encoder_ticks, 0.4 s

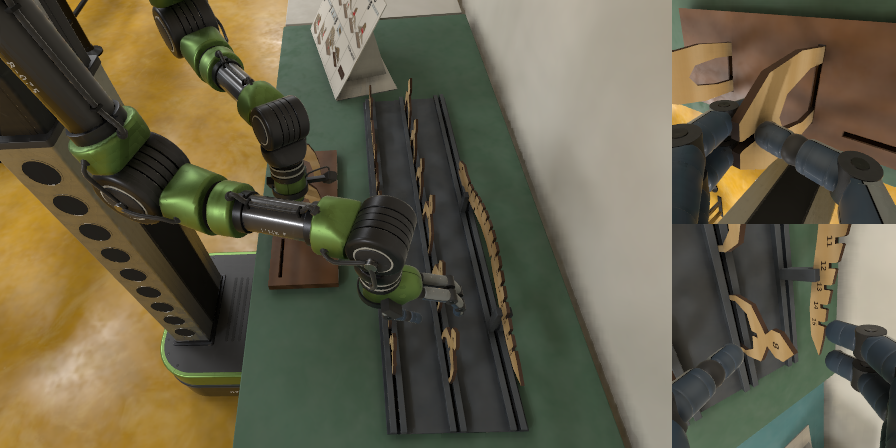R joints 19 5 91 0 -96 -20, 566 -356 167, 64 1 -77, 77 1 64, 57, tips 0 -38 145, 12 37 146, -12 37 146. L joints -53 5 87 8 -82 144, 325 -71 127, -1 46 -89, 0 -89 -46, 0, tips 0 -10 135, 12 -23 150, -12 -23 150. Torso joints 817. Base. Camera 451 -653 810, -6 59 -80, 100 0 -7
2263,2109,3084,2047,951,1826,57,0,-38,145,12,37,146,-12,37,146,1440,2102,3042,2136,1111,3683,0,0,-10,135,12,-23,150,-12,-23,150,817,0,0,2048

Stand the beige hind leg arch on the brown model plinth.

2263,2109,3084,2047,951,1826,57,0,-38,145,12,37,146,-12,37,146,1441,2102,3041,2137,1112,3683,25,0,4,143,12,-35,149,-12,-35,149,817,0,0,2048
